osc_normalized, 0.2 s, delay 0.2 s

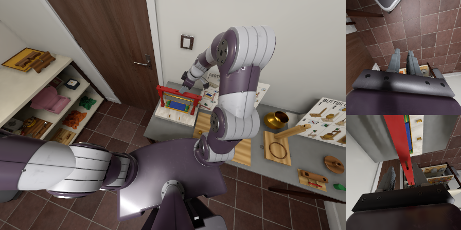R 451 -173 308, 22 28 -93, -84 54 -4, 46. L 136 422 264, 0 2 -100, -62 79 1, 21. Base. Camera 3 -12 860, 45 -10 -89, -21 -98 0

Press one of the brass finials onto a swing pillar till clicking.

[0.004, -0.183, 0.037, -0.009, -0.125, -0.189, 0.02, 0.176, -0.130, -0.047, 0.003, -0.007, -0.224, 0.56, 0.000, 0.000, 0.000]
